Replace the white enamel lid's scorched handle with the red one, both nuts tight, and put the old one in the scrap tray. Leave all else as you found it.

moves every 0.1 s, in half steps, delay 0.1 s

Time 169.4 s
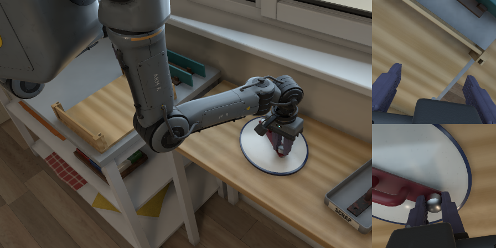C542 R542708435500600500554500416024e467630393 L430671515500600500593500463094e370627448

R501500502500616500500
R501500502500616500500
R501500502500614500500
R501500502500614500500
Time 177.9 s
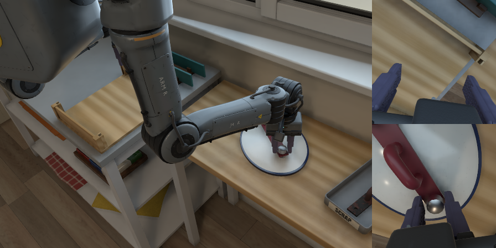C542 R542709435501600500600500508032e475630382 L430671515500600500593500463094e370627448

R500500500500386500500
R500500500500386500500
R500500500501388502500
R501498502501388502500
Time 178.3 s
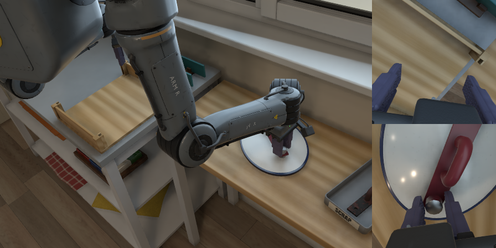C542 R542709435501600500556500583032e485628377 L430671515500600500593500463094e370627448

R500500500501386502500
R502500499501394502468
R501500498501436502500
hold
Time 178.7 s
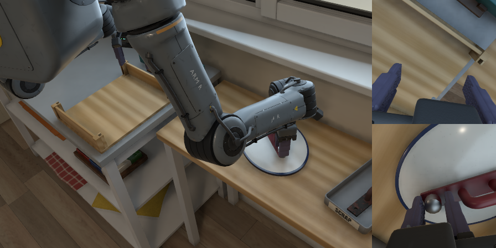C542 R542708435500600500479501598032e499624372 L431671515500600500593500463094e370627448

hold
hold
hold
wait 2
R499502502502548499500e465512509
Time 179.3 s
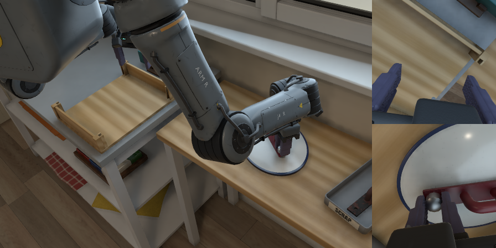C542 R542708435500600500476500597024e499624372 L430671515500600500593500463094e370627448

R499502502502598499500
R497502503500614500500
R499502502500616500500
R499502502500618500500
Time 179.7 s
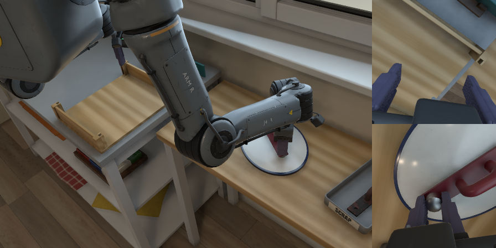C542 R542708435500600500543500590024e485628377 L430671515500600500593500463094e370627448

R499502502500618500500
R499502502500616500500
R499502502500616500500
R499502502500616500500
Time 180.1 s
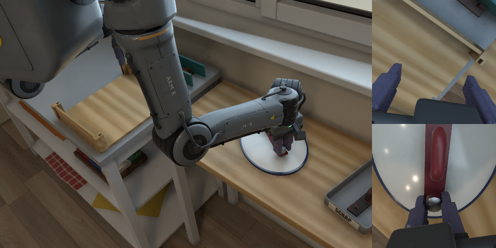C542 R542708435500600500597500523024e475629382 L430671515500600500593500463094e370627448

R499502502500616500500
R501502502500616500500
R501502502500616500500
R501502502500618500500
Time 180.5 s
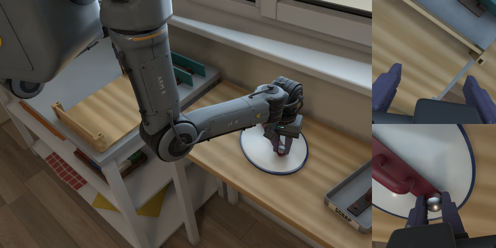C542 R542708435500600500579500439024e469630386 L430671515500600500593500463094e370627448

R501502502500618500500
R501502502500616500500
R501502502500616500500
R500502500500616500500
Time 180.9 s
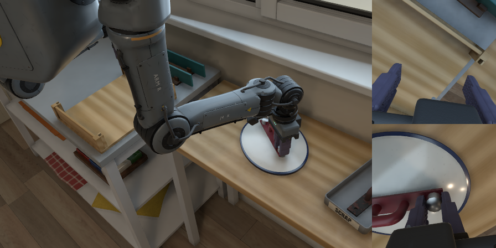C542 R542708435500600500503500400024e467630393 L430671515500600500593500463094e370627448

R500502500500618500500e494496554
R500502500500616500500
R500502500500616500500
R500502500500616500500
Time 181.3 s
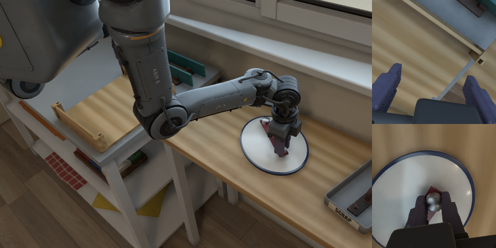C542 R542708435500600500424500435024e466628405 L430671515500600500593500463094e370627448

R498502501500608500510
R498502501500568500508
hold
R498502501500504500500
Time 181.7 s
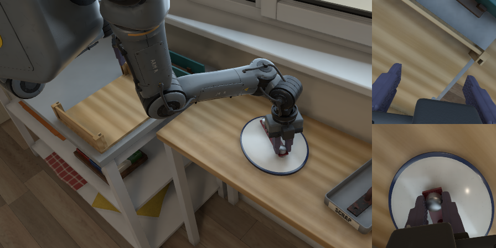C542 R542709436500600500400500492034e466626414 L430671515500600500593500463094e370627448

R502500499500494500500
R502498499500452500500
R502498499500406500500
R499502496500388500500
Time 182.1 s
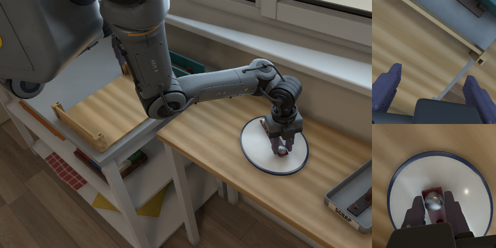C542 R542709436500600500406500467032e467627408 L430671515500600500593500463094e370627448

R499502498502386499500
R501500502502386499500
R500498500500386500500
R500498500500386500500
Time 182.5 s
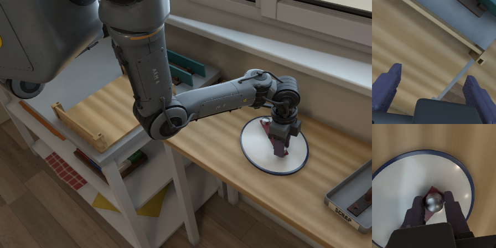C542 R542709436500600500466500406032e467629395 L430671515500600500593500463094e370627448

R500500500502388499500
R500500500502386501500
R502500499500386500500
R502500499500388500500
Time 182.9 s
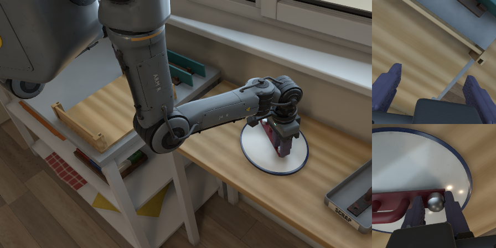C542 R542709435500600500552500415032e468630388 L430671515500600500593500463094e370627448

R500500500500386500500
R498500501500386500500
R501500502502388501500
R500500500501388502500
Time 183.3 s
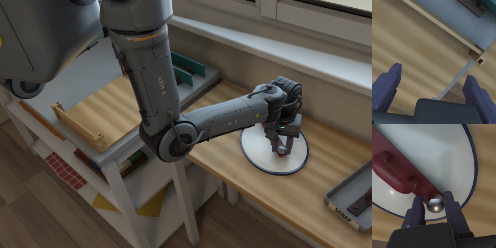C542 R542709436500600500599499486032e473630383 L430671515500600500593500463094e370627448

R500500500500386500500
R500502500500386500500
R500500500501386502500
R500500500501386502500
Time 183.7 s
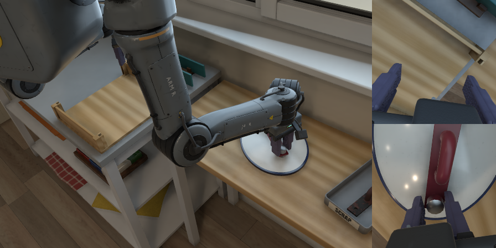C542 R542709435501600500573500568032e482629378 L430671515500600500593500463094e370627448

R501500502502388499500
R500500500500388500500
R500500500501394502468
R502500499501436502500
